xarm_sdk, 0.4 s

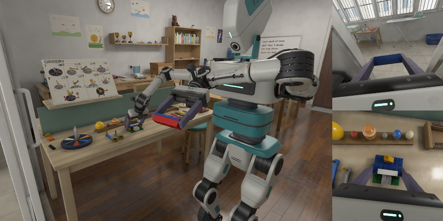R 350 -597 16, -2 -50 -86, -100 3 0, 95. L 582 50 312, 90 21 -38, 23 -97 0, 95. Base. Camera 936 474 517, -60 -74 -30, -78 63 0
right.set_servo_cartesian([349.7, -597.1, 16.4, 180.0, -30.3, -91.8])
right.set_gripper_position(631)
left.set_servo_cartesian([581.8, 50.5, 311.8, 180.0, -67.8, 13.1])
left.set_gripper_position(631)
base.move(0.0, 0.0, 0.0)

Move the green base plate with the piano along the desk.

right.set_servo_cartesian([349.7, -596.7, 15.4, 180.0, -30.3, -91.8])
right.set_gripper_position(704)
left.set_servo_cartesian([581.8, 50.2, 311.8, 180.0, -67.7, 13.1])
left.set_gripper_position(565)
base.move(-0.1, 0.0, 0.0)
